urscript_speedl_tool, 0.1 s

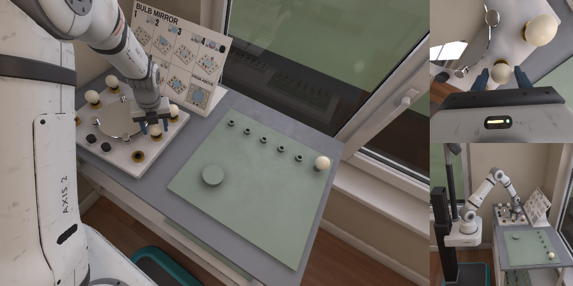R -150 598 453, 0 100 0, 97 0 26, 58. Base. Camera 671, 7 82 56, 100 -8 0

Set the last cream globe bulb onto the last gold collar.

speedl(in_tool([0.000, -0.001, -0.009, -0.07, 0.04, -2.05]), a=5)
rq_move(121)
set_base([0.000, 0.000, 0.00])
